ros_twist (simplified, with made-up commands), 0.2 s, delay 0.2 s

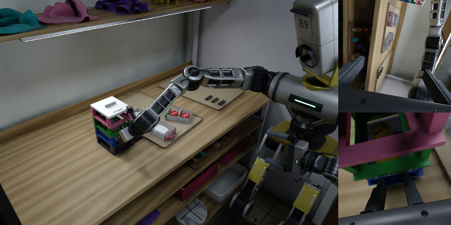R 569 -518 71, 2 -67 -74, -100 -4 0, 31. L 265 -27 146, 0 -99 -17, 0 -17 99, 110. Base. Camera 1029 223 738, -59 -61 -53, -72 70 1

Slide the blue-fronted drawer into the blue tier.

right_twist: {linear: {x: 0.000, y: 0.000, z: 0.000}, angular: {x: 0.00, y: 0.00, z: 0.00}}
right_gripper: {position: 0.041}
left_twist: {linear: {x: 0.000, y: 0.000, z: 0.000}, angular: {x: 0.00, y: 0.00, z: 0.00}}
left_gripper: {position: 0.110}
cmd_vel: {linear: {x: 0.000, y: 0.000}, angular: {z: 0.00}}
